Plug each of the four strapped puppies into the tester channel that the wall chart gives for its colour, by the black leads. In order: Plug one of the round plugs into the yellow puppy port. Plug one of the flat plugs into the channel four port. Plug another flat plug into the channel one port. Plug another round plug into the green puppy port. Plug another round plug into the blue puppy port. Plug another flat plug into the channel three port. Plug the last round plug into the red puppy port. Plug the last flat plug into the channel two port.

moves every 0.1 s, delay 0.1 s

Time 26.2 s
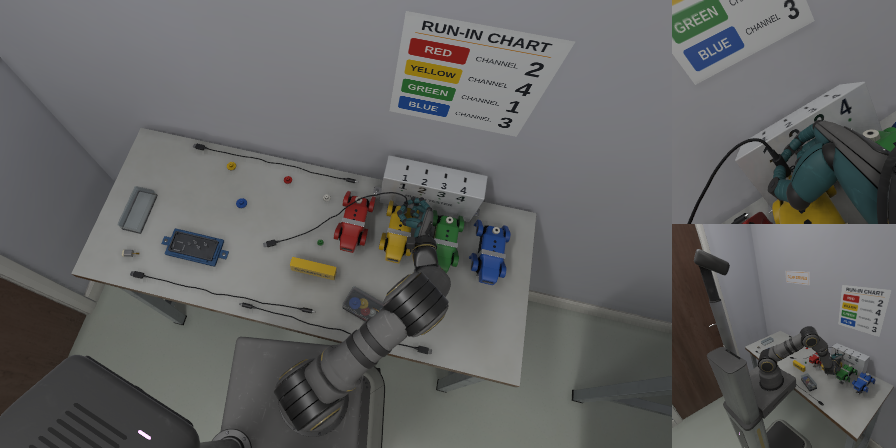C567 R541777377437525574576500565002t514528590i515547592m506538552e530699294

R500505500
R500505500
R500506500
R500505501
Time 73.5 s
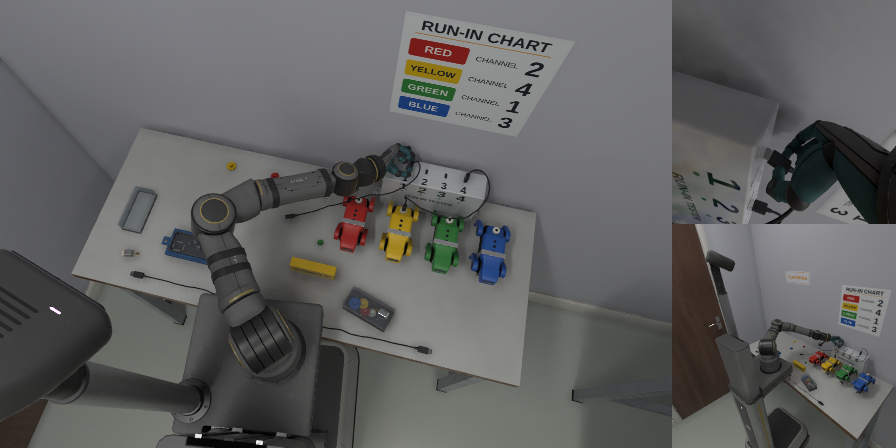C567 R547767399586549488524482596005t515526590i515550592m505538552e435726345

R497504501t501510495i502490494
R496505501t502512494i503488493
Rt502514494i503486492
Rt502515493i503485491
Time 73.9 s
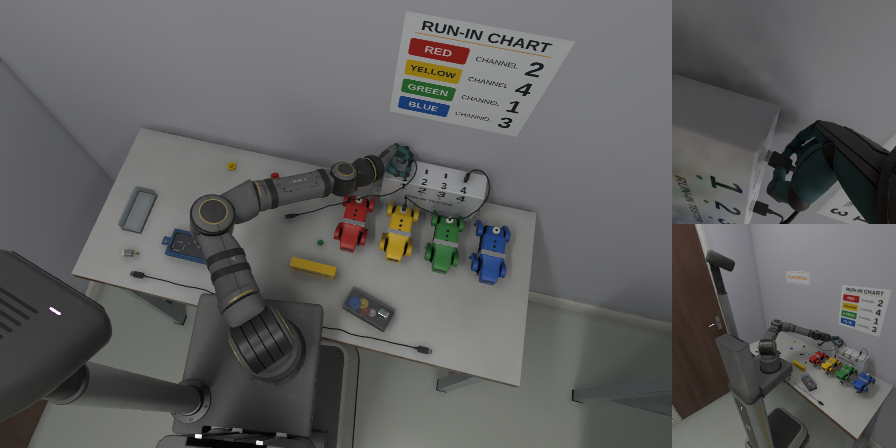C567 R546768399586549488524482596005t514526590i515550592m505538552e434727345

Rt503517491i504483489
hold
hold
hold
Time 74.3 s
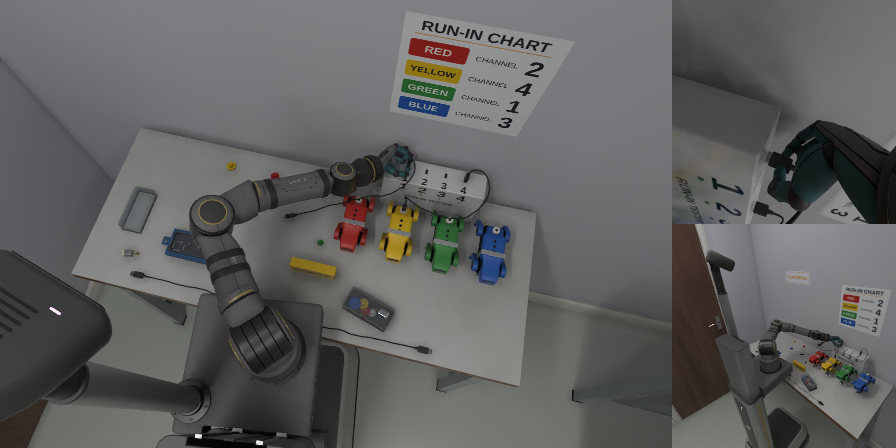C567 R546768399586549488524482596005t514527590i515550592m505538552e434727345

R500505500
R500506501500500501500
R500508501500500502500
R500509501500500503500
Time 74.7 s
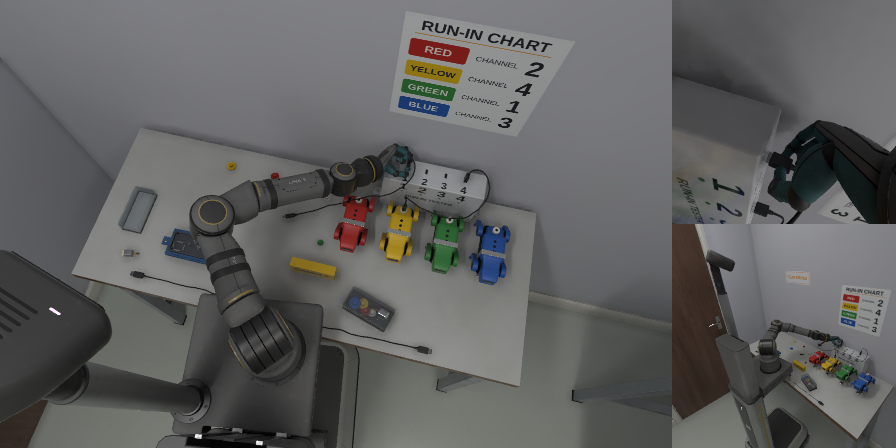C567 R546768399586550488524482595004t513527590i515550592m505538552e434727345

R501508501500500503500
R501507500500500503500
R500507501
R499507501
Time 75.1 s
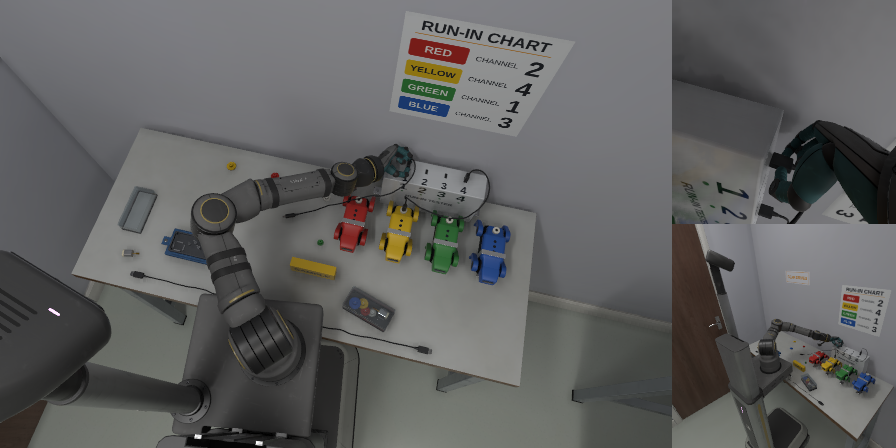C567 R546770400584553488524482595004t512528589i515550592m505538552e435725345

R500507501
hold
R501504501
R501503501
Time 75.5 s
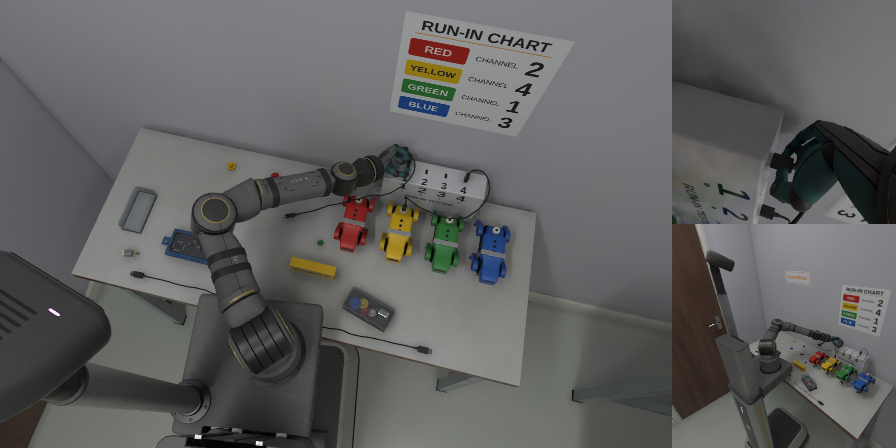C567 R546770400584553488525482595004t511528589i515551592m505538552e435725345

R501502501
Rt507516492i504482488
hold
hold
hold
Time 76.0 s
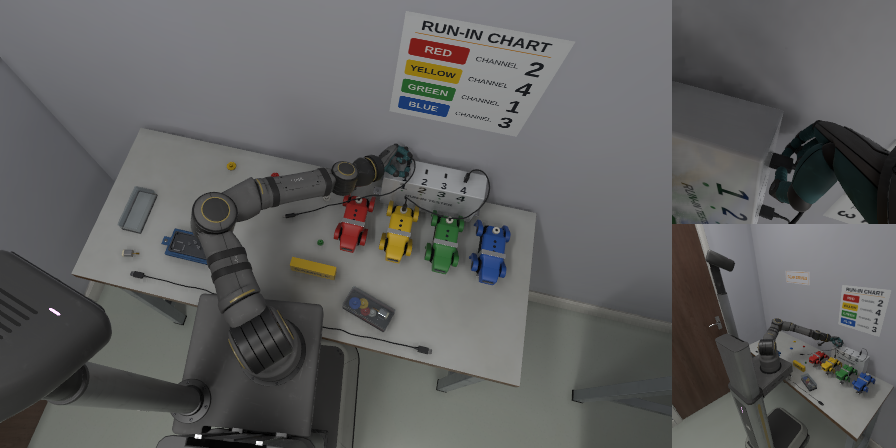C567 R546770400584553488524483595004t512527590i515550592m505538552e435724345

R500501501
R500499501t505513494i503486491
R500499501502500499500t502505498i501495497
R500500500504500499500t499500500i500501500
R500501500505500498500t499499499i500502500
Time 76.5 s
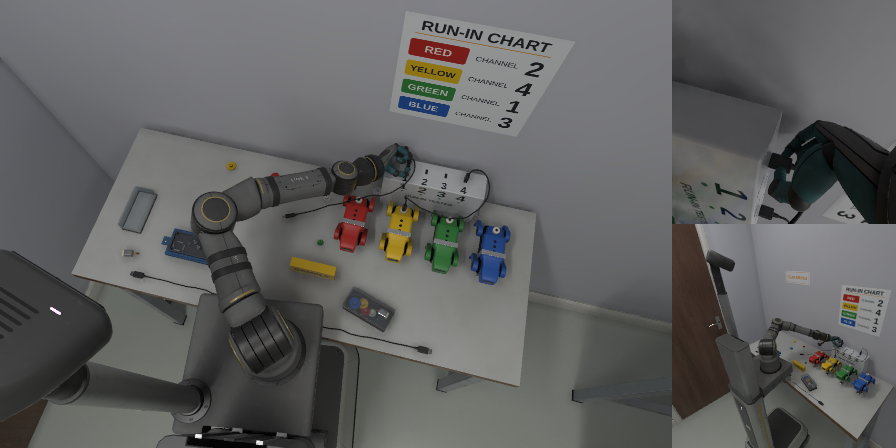C567 R546769400584553488524482595005t513527590i515550592m505538552e435724345

R500501499505500499500t500498499i500502500
R501501499504500499500t500497500i500502500
R500500499t500497500i499503500
R497498499t500493501i498509499m500499504
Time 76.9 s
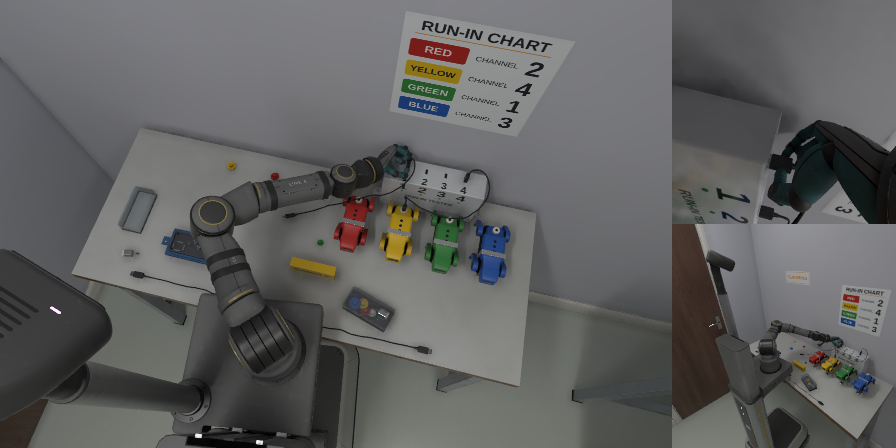C567 R546770400585552491524477594008t512525589i515553592m505538552e433729345

R493496499t501498501i499505500m500498506
R485493498t501494501i499507500m500499507
R477489498t499491501i499512500m500499506
R468484495t500490500i499510499m500500504
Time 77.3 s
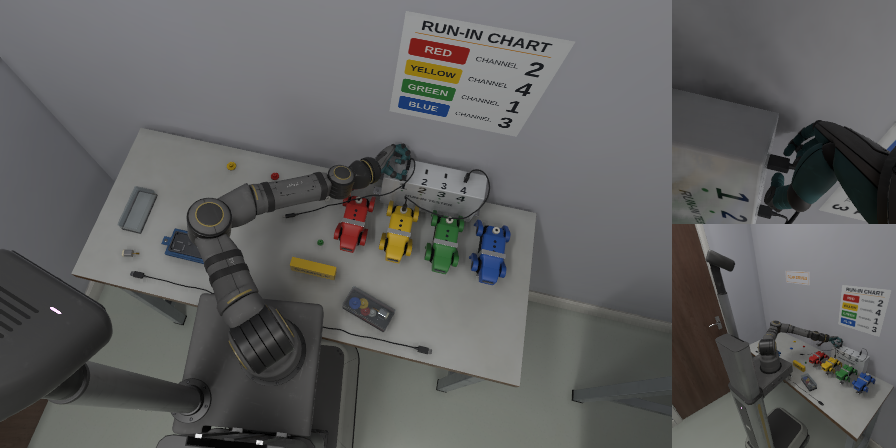C567 R543768399585552492524476594017t513519591i514560592m505537558e430728343

R461481493500500501500t501499500i501496499m500500503
R457482492500499503500t502505500i501495500
R457485492500497507500t501505500
R462492491500495511500t501503500i500495500
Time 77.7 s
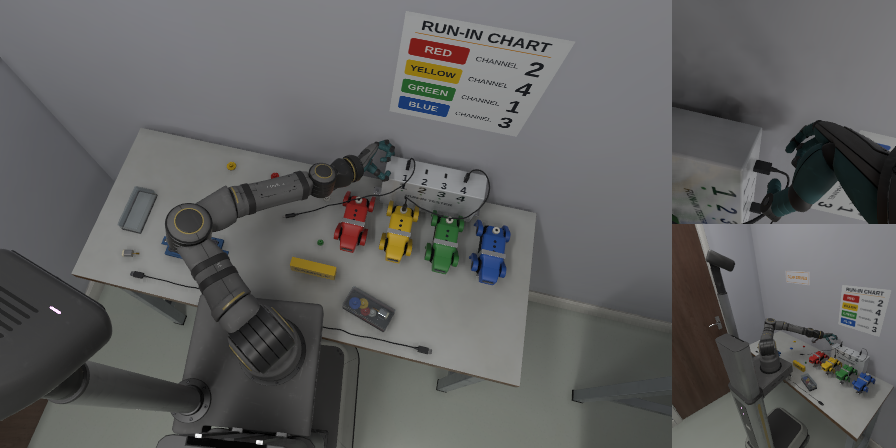C567 R532763398585553492524476594023t513514591i514562591m505537562e422722337

R467500491501494515500
R471508491501493519500
R473514492500492521500t500502500
R474516492500491523500t500503500e526448486
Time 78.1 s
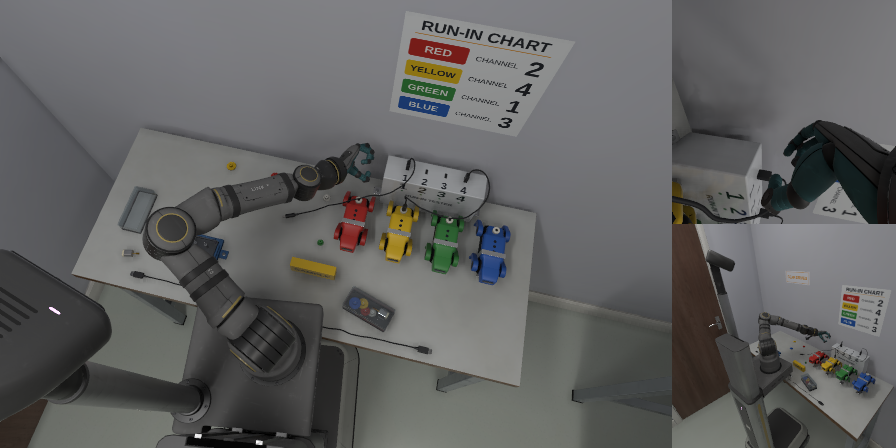C567 R519762395576565498521478595017t514517591i514558591m505537562e420707330

R475517492500490523500e532451487
R476517492500490523500t500502499i501496499
R476518492499491523500i500501500
R475517492498491523500t500501500i500501500
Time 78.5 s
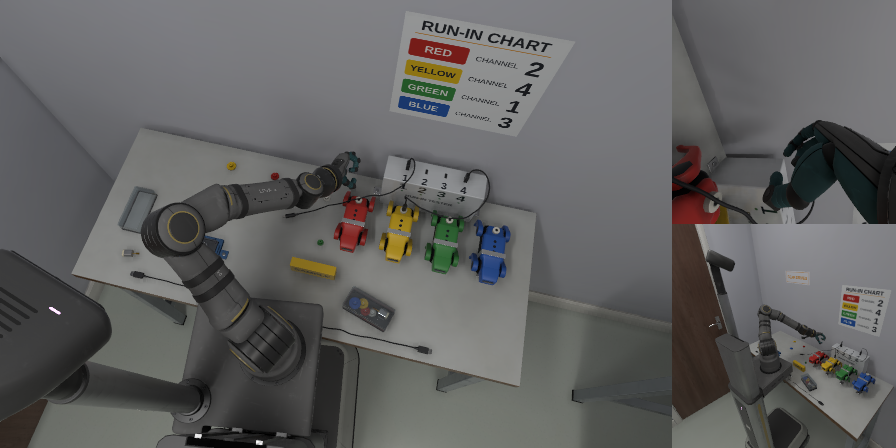C567 R510768393558582506516482597014t514520591i514557591m505537562e428691325

R475517492498491523500
R476516493498490523500
R476516493498490523500
R476516494497490523500
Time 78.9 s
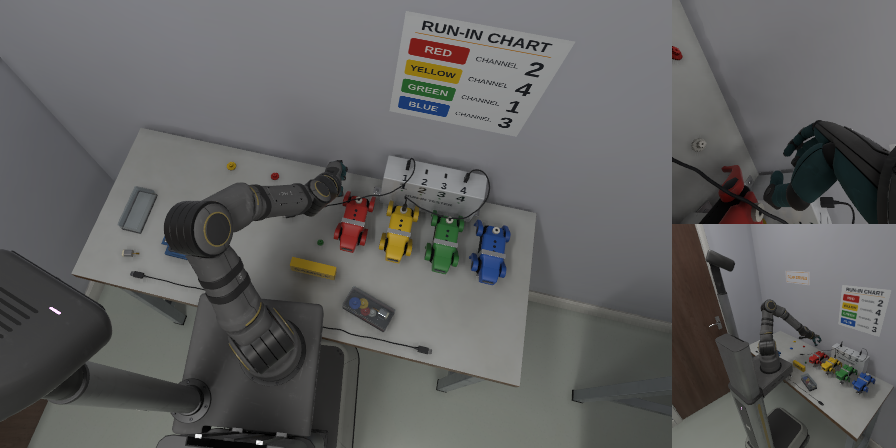C567 R500776390531595509508488599013t514521591i514558591m505537562e448678321

R476517494497490523500
R476518494496491523500
R476519493496491523500e516507513
R475519492495491523500
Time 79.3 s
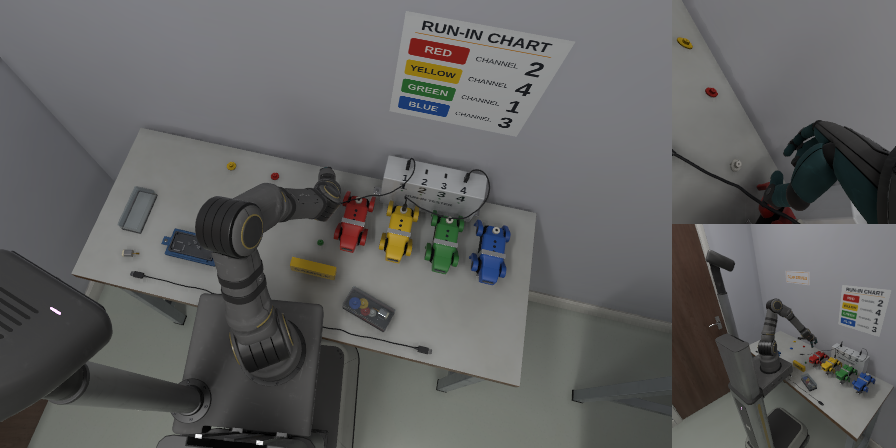C567 R492780389509599509501491600013t514521591i514558591m505537562e456677321

R475520492494490522500
R475519493494490522500
R476520493494490522500
R477521494494491521500
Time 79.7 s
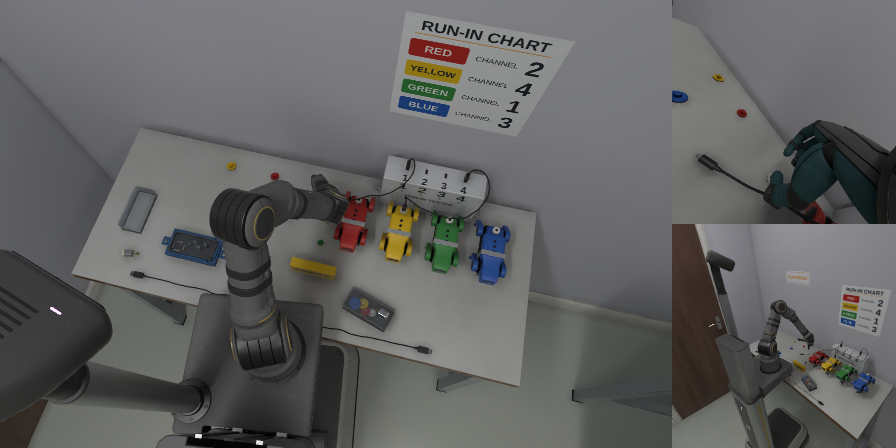C567 R481788386480598502491496599013t514521591i514558591m505537562e461682329

R479522494494492520500
R483523495495494516500
R487523496496495512500
R491521498497497508500
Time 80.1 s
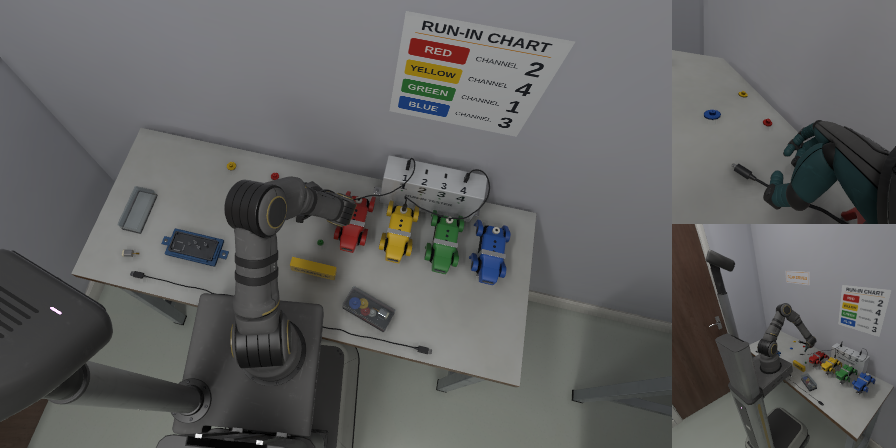C567 R474795384460592494482499598013t514521591i514558591m505537562e465690336

R496518499
R498512500500499502500
hold
hold
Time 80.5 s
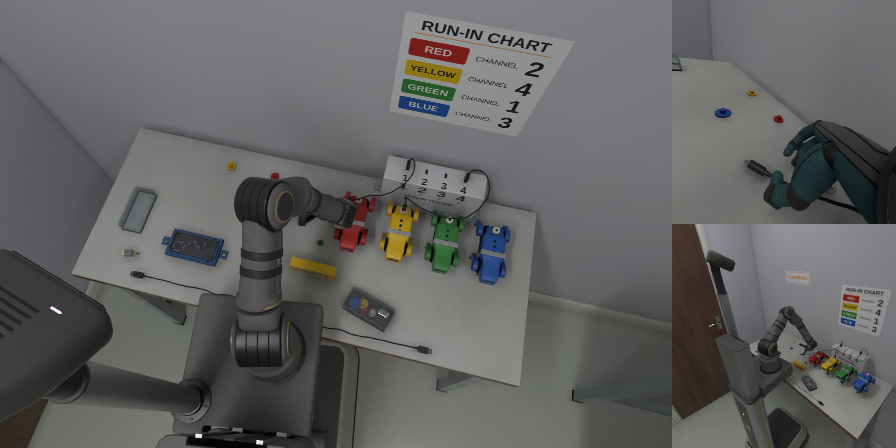C567 R472800384456589491480500598013t514521591i514558591m505537562e466694339

R500500500500500500500
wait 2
R497504500500501500500
R493508500500503500500
R487514499500505500500
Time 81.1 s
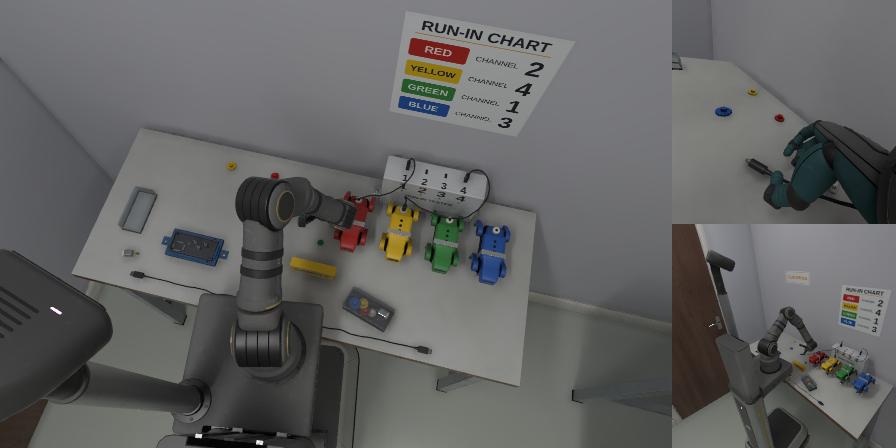C567 R471802384455589492481500598013t514521591i514558591m505537562e466695340

R485518498500506500500
R486519498
R489517498500503500500
R493513499
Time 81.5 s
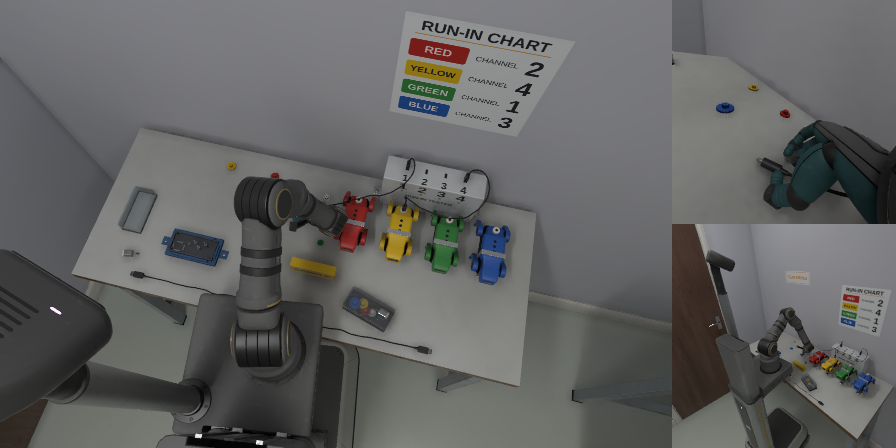C567 R467807383455589494486500599013t514521591i514558591m505537562e465696341

R496509500t501503500i500498501
R499506500t501505500i501495501
R500504500
Ri500494500
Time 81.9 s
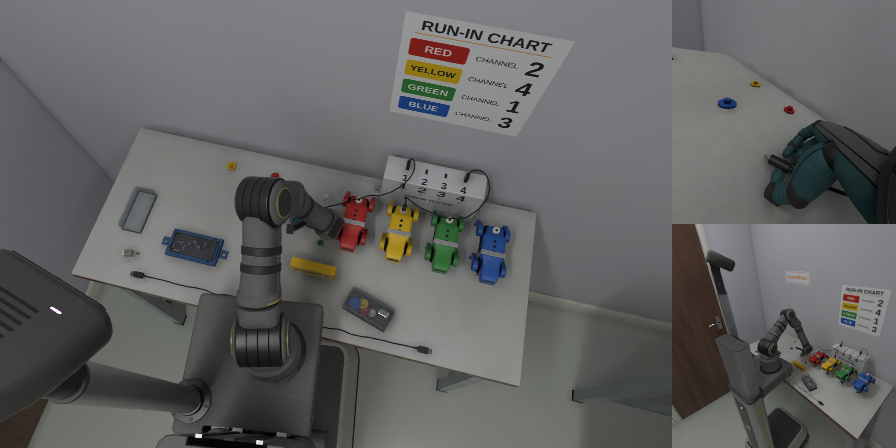C567 R465810383455589494487500599008t515525591i515554592m505537562e464699342

Ri500494500
Rt500501500i500494500
Rt500502500i501494500
Rt500501500i501498500
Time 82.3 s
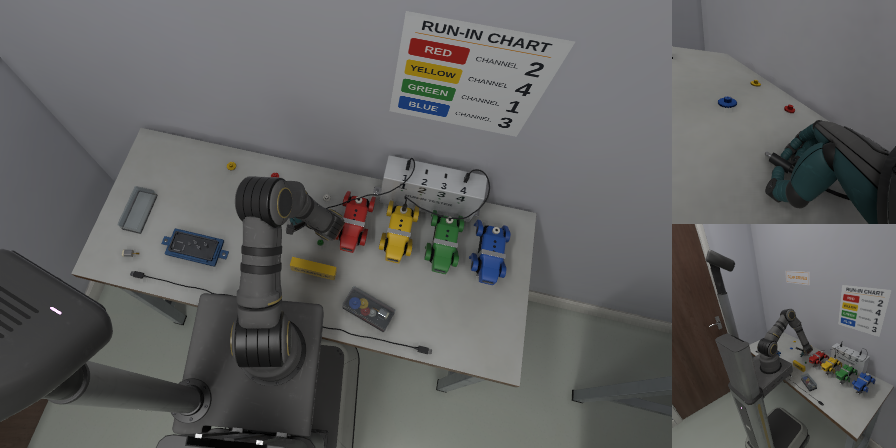C567 R465810383455589494487500599004t515526591i515549592m505537562e464699343

Rt500501498i501498498
Rt500503497i501496496m500500498
Rt500504497i500494496m500500497
R500498500t500502499i500497499
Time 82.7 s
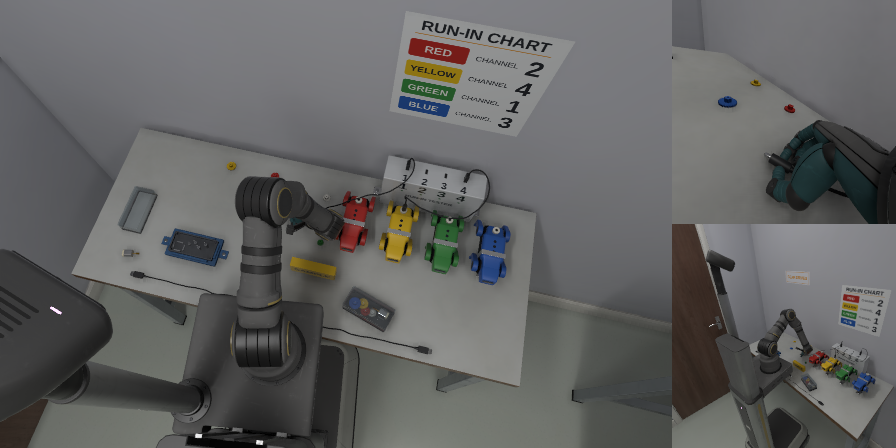C567 R465810383455589494487500599003t515526590i516547591m505537561e464699343

R500496500t500503499m500500497
R500492500t500501500i500499500m500500497
R500489500
R501482501m500500497e494487492
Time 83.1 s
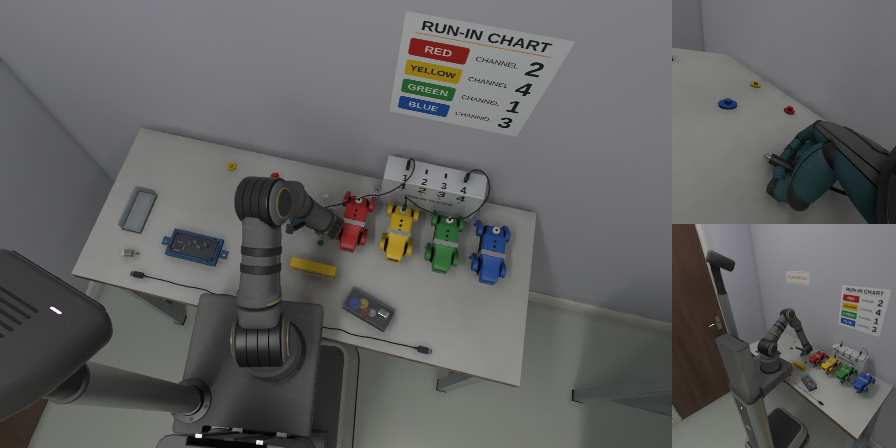C567 R465809383455589494487500599003t514527590i515548592m505537557e464698342

R501475501t501503499i501496498
R501472500
R500473500
R500482500
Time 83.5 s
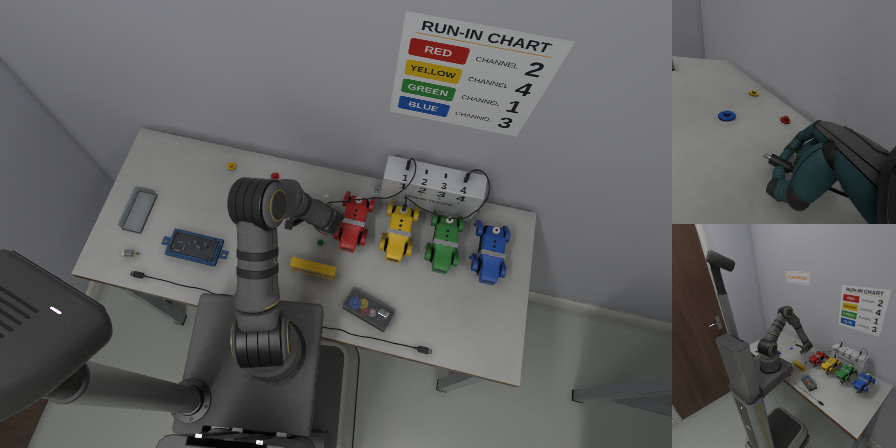C567 R465800383455589495487500599003t515526590i516547592m505537555e462692337

R500490500
hold
hold
hold
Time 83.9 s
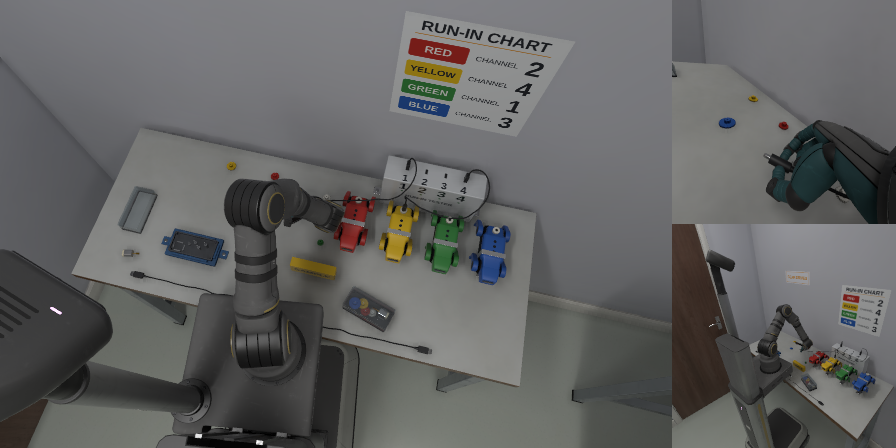C567 R465798383455589494487500599003t515526590i516547592m505537555e462690336

R505494496501499498500t501504499
R510488492503498495500t501507498i501494497
R516480485506496492500i501493497m500501499
R521475481508494489500m500501498
R526468475509492486500t501507497
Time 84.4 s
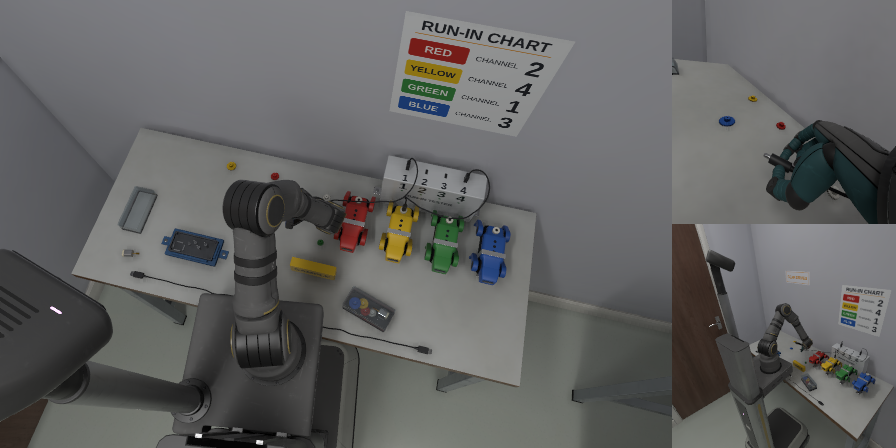C567 R469794380461592497484497599002t515527590i516547592m505537555e463685331

R530464472510491484500t501508497i501492496
R533461469511490483500t501509496i502491495
R535462468512489482500t501511495i502489494
R538465467512489482500t501512494i502488492
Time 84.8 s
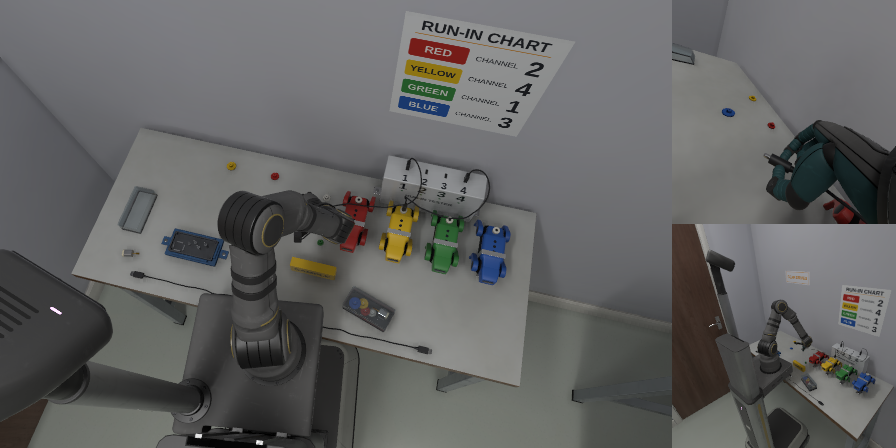C567 R478784372476597504475490596002t515527590i516546592m505538553e464677321

R540469466512489482500t502514493i500487491
R543473466512490482500t503515492i501486490
R545477466512490482500
R547480466512490482500
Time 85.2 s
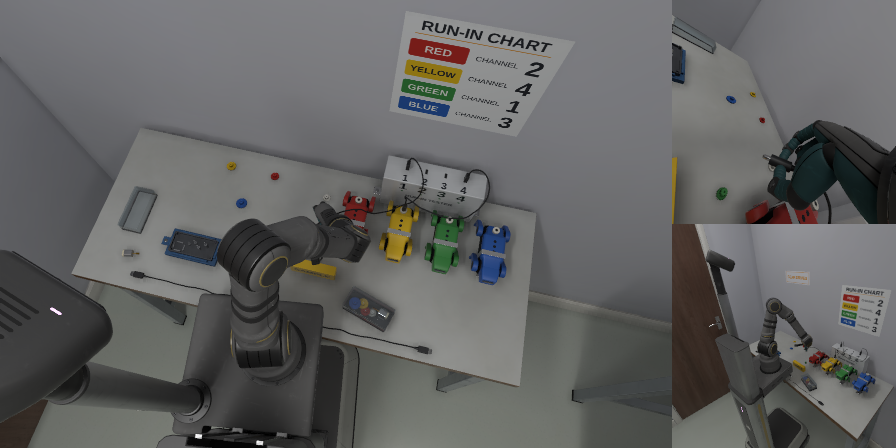C567 R493772360497598518459483590001t514528590i516546592m505538553e468668302

R549483466512489481500
R551486467512490481500
R552489470512490481500
R554492475512490482500
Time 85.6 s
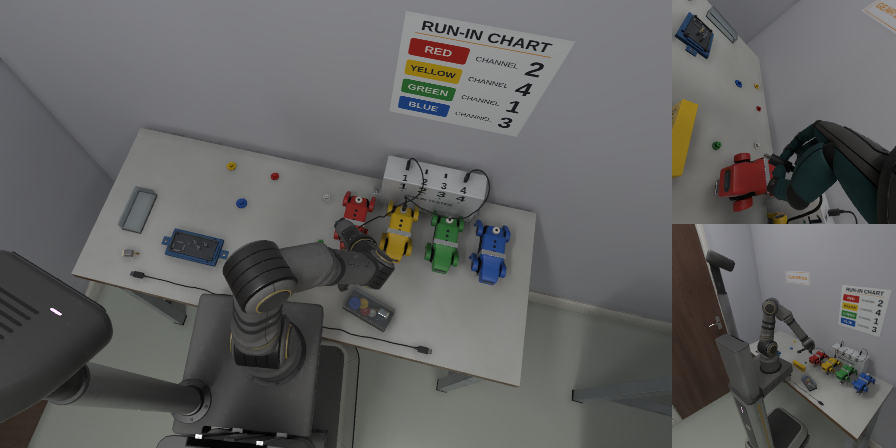C567 R507767351513594531447481582001t515528590i516546592m505538553e470668297

R556495480512490482500
R558499486512490482500
R559503491512490482500
R559506496512490482500t503513494i503487492m500500499
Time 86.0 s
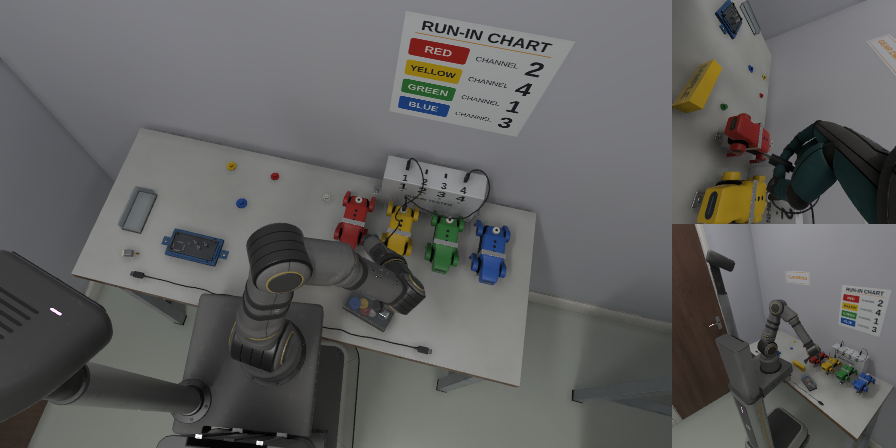C567 R528764343529583547432483571001t515528590i516546592m505538553e481674310

R558508502513490481500t503514493i503486491
R556511510513490481500
R553513517513490481500e542539516
R549514524512491483500
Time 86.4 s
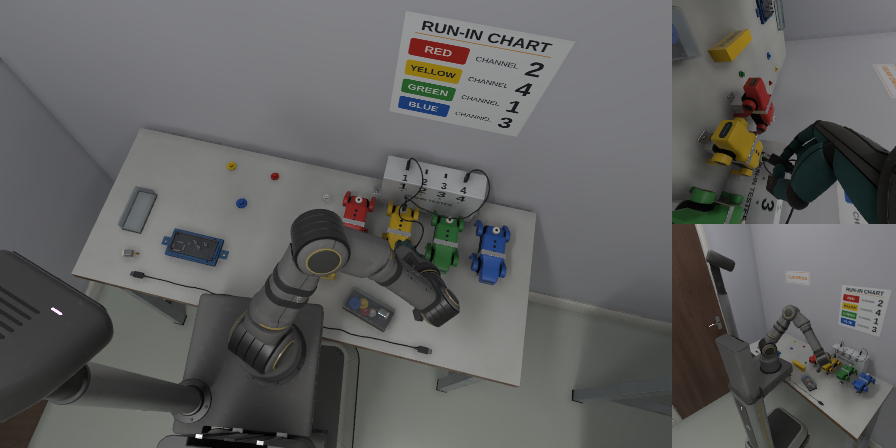C567 R545766343537571560422488562001t516528590i516546592m505538552e492683316

R544515530511492484500
R538513535510494486500
R532511537508495489500
R526508537505497492500
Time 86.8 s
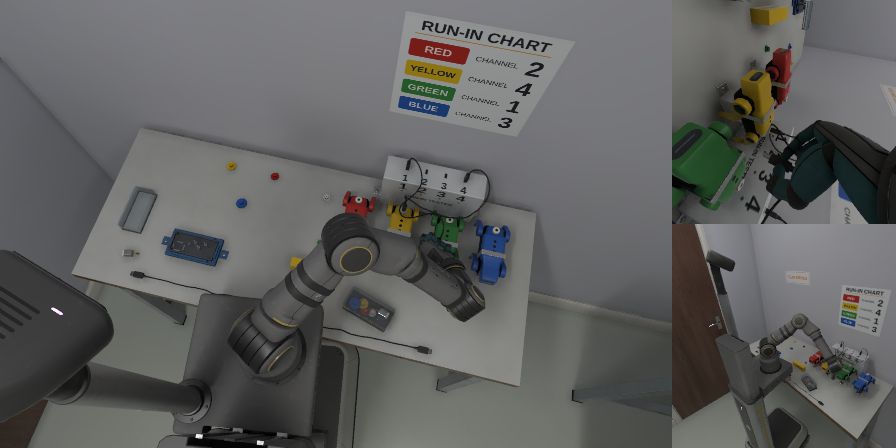C567 R562771353542553573414497552001t516528590i516546592m505538552e506698320

R520506536503498495500
R515504533
R511502529
R508500523
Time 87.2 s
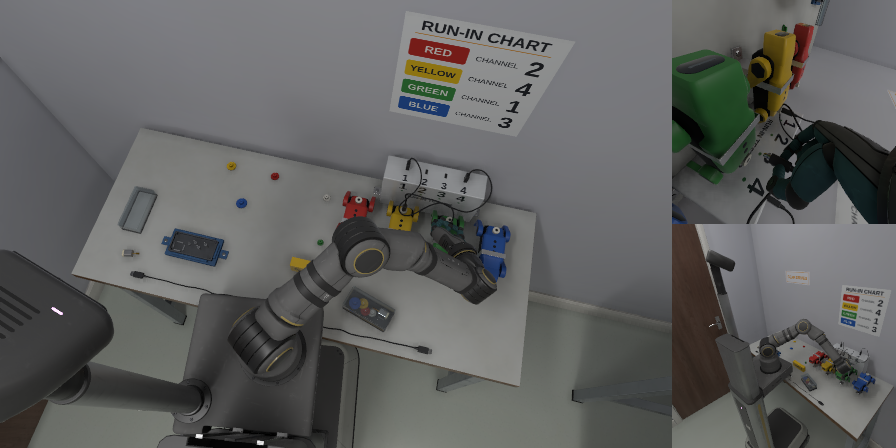C567 R568773363543549576413500549001t516528590i516546592m505538552e508703321

R506500517t502513495i503488492
R503500510t501508497i502492495
Rt501506498i502493496
R500500502i501493496
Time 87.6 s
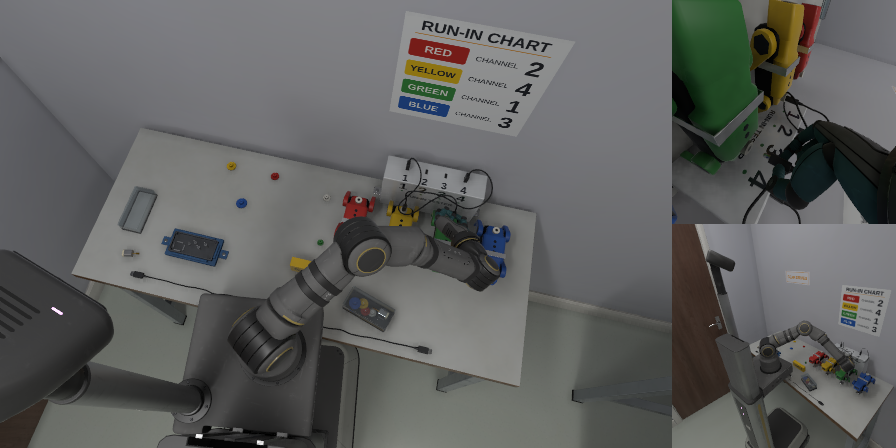C567 R571773370543548576413500549002t516528590i517546592m505538552e509705322

hold
hold
hold
hold
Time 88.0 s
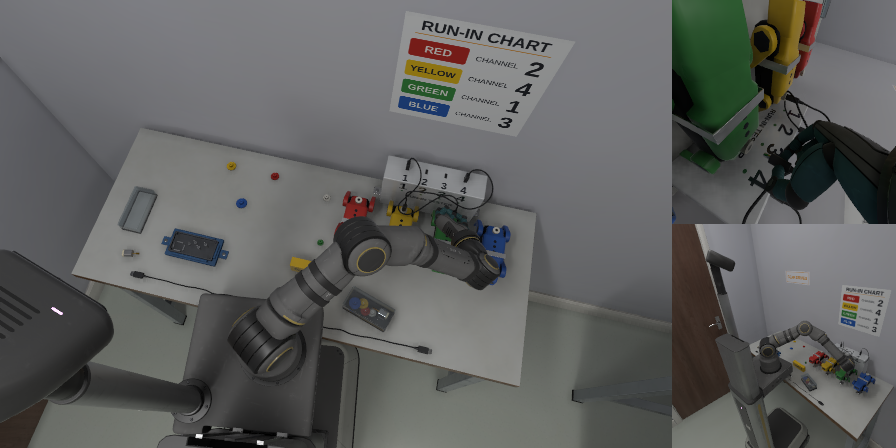C567 R571773370543548576413500549002t516527590i515546592m505538552e509705322

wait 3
R499503502496500498500
R499506503493500496500
R499510503
R500513502496500498500
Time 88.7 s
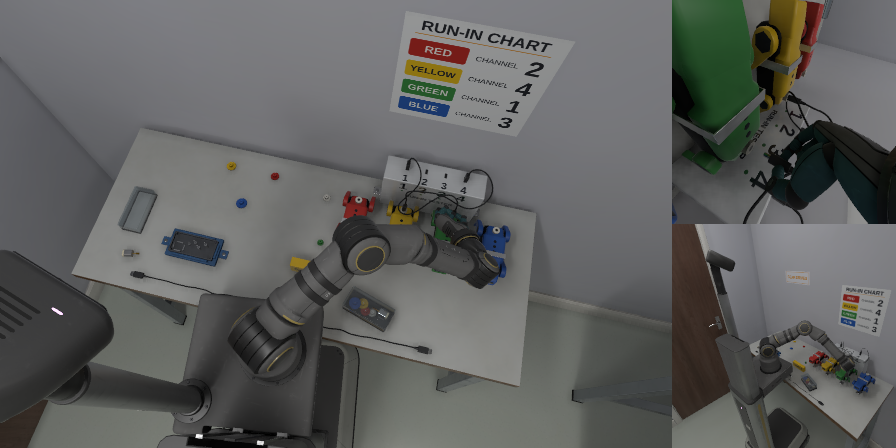C567 R571774370544550575413503549002t516527590i515546592m505538552e508705323

R500513501
R500510500
R500507500
R499505500
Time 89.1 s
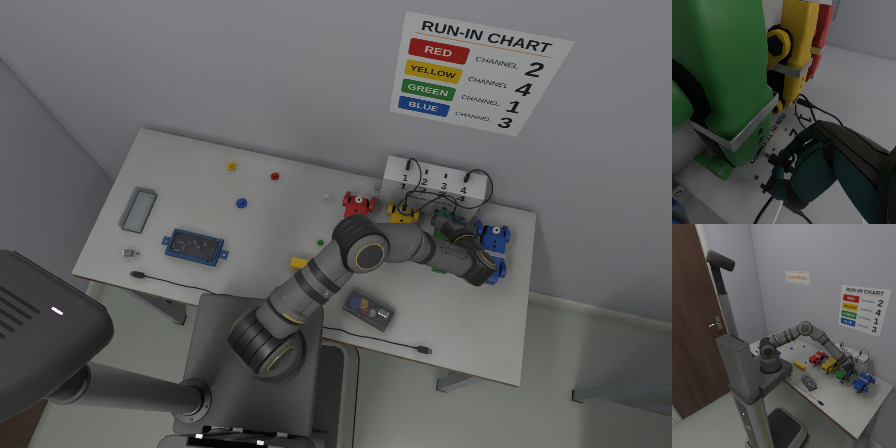C567 R571778371545552573413506549002t516527590i515546592m505538552e508707324

hold
Rt501508497i502492495
Rt501509496i502491494
Rt501511495i502490493
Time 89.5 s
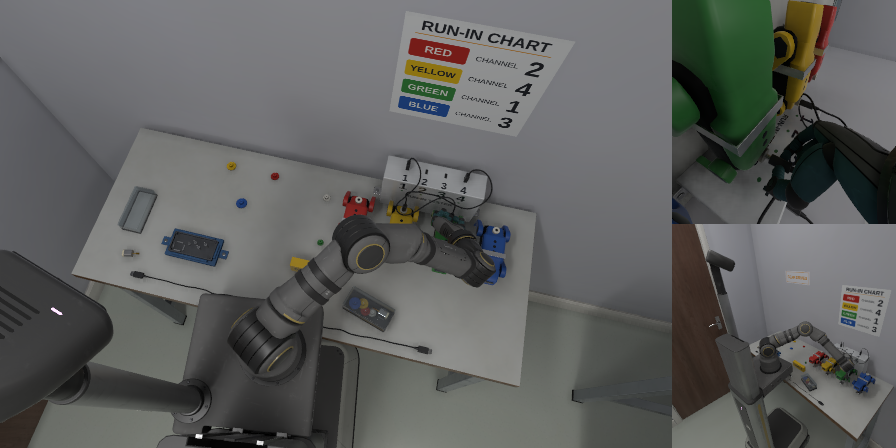C567 R571779371545552573413506549002t515527590i516546592m505538552e508707324

Rt501512494i501488492
R501501500t502514494i501487491
Rt502515493i502486490
Rt503515493
